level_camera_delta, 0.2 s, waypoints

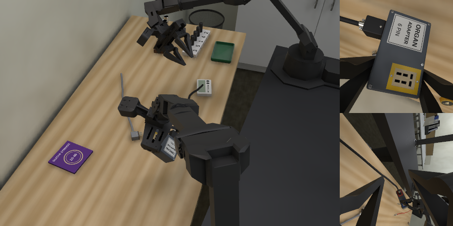R 54 711 1002, 57 52 -64, 45 -85 -29, 46. L -43 790 720, -20 94 27, -31 20 -93, 60. Camera 929, 0 69 73, 100 0 0

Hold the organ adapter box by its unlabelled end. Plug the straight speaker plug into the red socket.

R502498504500499501500 L490520480491503482490
